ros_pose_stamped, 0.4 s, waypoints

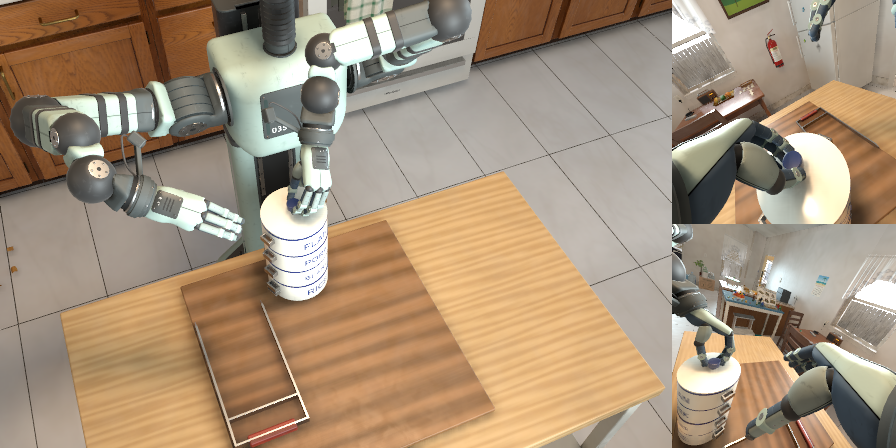R 432 -250 349, -18 50 -85, 75 63 21, 81, tips 13 -10 103, 18 89 104, 3 90 105, -11 90 102. L 382 -94 252, 1 -44 -90, -100 0 -1, 18, tips 13 -21 104, 18 -52 105, 3 -51 105, -10 -46 102. Base. Camera 1158 -342 1239, -56 24 -79, 38 92 1
right_pose: {position: {x: 0.4321, y: -0.2498, z: 0.3485}, orientation: {x: -0.380, y: -0.883, z: -0.202, w: 0.190}}
right_gripper: {position: 0.0806}
right_thumb: {thumb_x: 0.0125, thumb_y: -0.0104, thumb_z: 0.1033}
right_index: {index_x: 0.0177, index_y: 0.0890, index_z: 0.1043}
right_middle: {middle_x: 0.0033, middle_y: 0.0896, middle_z: 0.1053}
right_ring: {ring_x: -0.0105, ring_y: 0.0899, ring_z: 0.1022}
left_pose: {position: {x: 0.3821, y: -0.0943, z: 0.2520}, orientation: {x: 0.686, y: -0.691, z: 0.163, w: 0.157}}
left_gripper: {position: 0.0184}
left_thumb: {thumb_x: 0.0134, thumb_y: -0.0207, thumb_z: 0.1044}
left_index: {index_x: 0.0175, index_y: -0.0523, index_z: 0.1051}
left_middle: {middle_x: 0.0030, middle_y: -0.0510, middle_z: 0.1051}
left_ring: {ring_x: -0.0104, ring_y: -0.0462, ring_z: 0.1020}
base: {forward: 0.0000, left: 0.0000, turn_left: 0.000}

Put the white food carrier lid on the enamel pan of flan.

right_pose: {position: {x: 0.4318, y: -0.2499, z: 0.3485}, orientation: {x: -0.380, y: -0.883, z: -0.202, w: 0.189}}
left_pose: {position: {x: 0.3820, y: -0.0941, z: 0.2514}, orientation: {x: 0.686, y: -0.691, z: 0.162, w: 0.157}}
left_gripper: {position: 0.0258}
left_thumb: {thumb_x: 0.0136, thumb_y: -0.0159, thumb_z: 0.1046}
left_index: {index_x: 0.0178, index_y: -0.0571, index_z: 0.1054}
left_middle: {middle_x: 0.0028, middle_y: -0.0560, middle_z: 0.1054}
left_ring: {ring_x: -0.0104, ring_y: -0.0510, ring_z: 0.1020}
base: {forward: 0.0000, left: -0.0001, turn_left: 0.000}
